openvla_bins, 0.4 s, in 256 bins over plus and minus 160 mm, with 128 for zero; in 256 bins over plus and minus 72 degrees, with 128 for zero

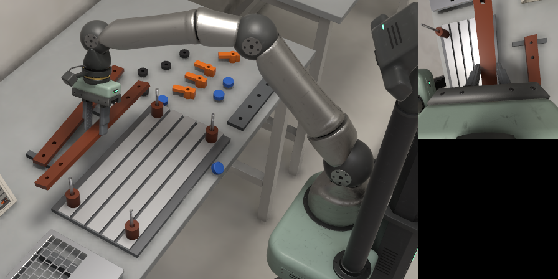R -273 -30 1676, -8 91 41, -86 -27 44, 36. Base. Camera 1349, 5 -68 -73

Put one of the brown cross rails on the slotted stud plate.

160 120 147 136 118 138 62 128 128 128
